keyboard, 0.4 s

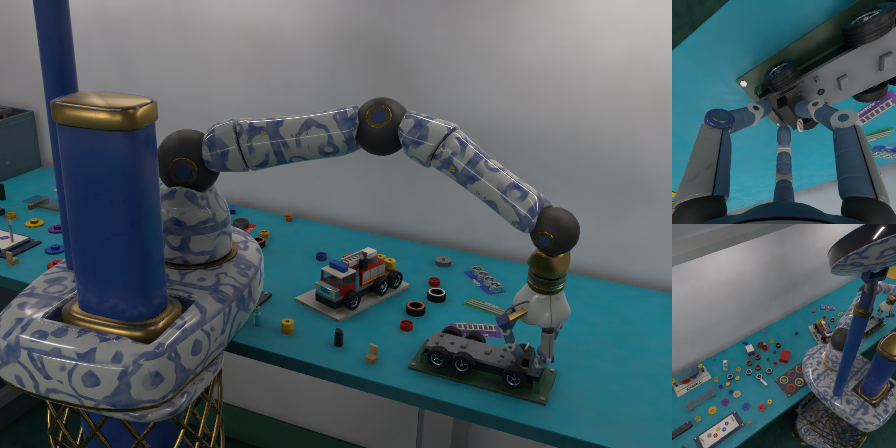R 354 697 1108, 3 99 17, -10 -16 98, 31, tips 0 -25 147, 20 11 146, -20 11 147. Base. Camera 757, 1 39 92, 100 -2 0

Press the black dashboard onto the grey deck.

> a1 r41 w5 thumb 0 2 -1 index 1 1 0
